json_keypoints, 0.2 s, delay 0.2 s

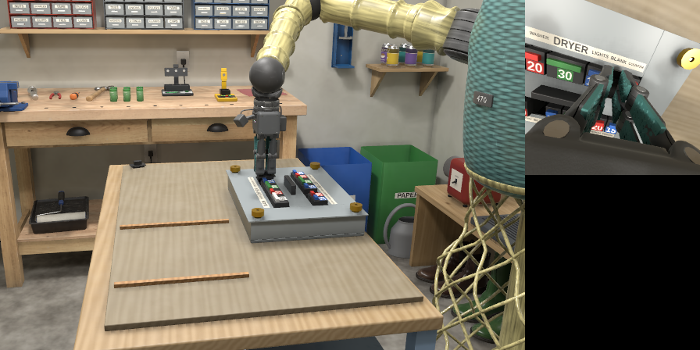R 612 -281 109, 0 -1 -100, -12 -99 1, 11. Base. Camera 1054 1020 528, -30 -90 -31, -95 31 2
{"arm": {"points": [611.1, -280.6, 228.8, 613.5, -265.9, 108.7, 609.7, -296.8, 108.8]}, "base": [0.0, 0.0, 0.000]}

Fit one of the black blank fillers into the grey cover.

{"arm": {"points": [611.4, -281.7, 226.3, 613.3, -272.3, 106.2, 610.8, -292.5, 106.3]}, "base": [-0.1, 0.0, 0.000]}
